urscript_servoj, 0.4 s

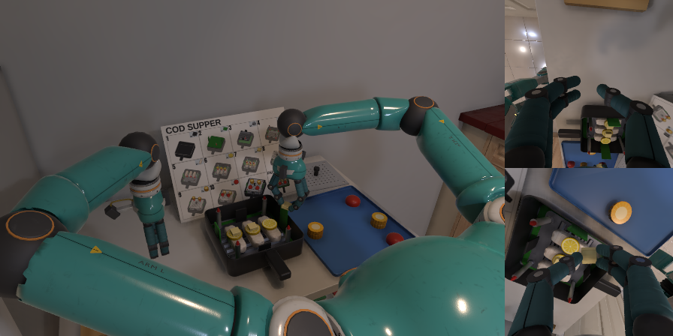R joints 120 48 -87 91 -73 85 35, 501 -60 130, -1 0 -100, -84 -54 0, 19, tips 0 -18 145, 12 18 146, -12 18 146. L joints 135 85 -110 105 -67 82 36, 467 305 164, 0 0 -100, 100 -8 0, 24, tips 0 20 145, 12 -20 147, -12 -20 146. Torso joints 438. Base. Camera -142 393 712, 75 -40 -52, -47 -88 0
servoj([2.0944, 0.8328, -1.5098, 1.5869, -1.2680, 1.4751, 0.6067]) # right
rq_move(217) # right
set_thumb([0.000, -0.018, 0.145]) # right
set_index([0.012, 0.018, 0.146]) # right
set_middle([-0.012, 0.018, 0.146]) # right
servoj([2.3506, 1.4835, -1.9172, 1.8379, -1.1608, 1.4237, 0.6314]) # left
rq_move(207) # left
set_thumb([0.000, 0.020, 0.145]) # left
set_index([0.012, -0.020, 0.147]) # left
set_middle([-0.012, -0.020, 0.146]) # left
set_torso([0.438])
set_base([0.000, 0.000, 0.0000])

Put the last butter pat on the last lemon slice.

servoj([2.0782, 0.6997, -1.5608, 1.4202, -1.2804, 1.4199, 1.0185]) # right
rq_move(248) # right
set_thumb([0.000, -0.010, 0.142]) # right
set_index([0.012, 0.014, 0.145]) # right
set_middle([-0.012, 0.012, 0.145]) # right
set_thumb([0.000, 0.021, 0.145]) # left
set_middle([-0.012, -0.019, 0.146]) # left
set_base([0.000, 0.000, 0.0001])
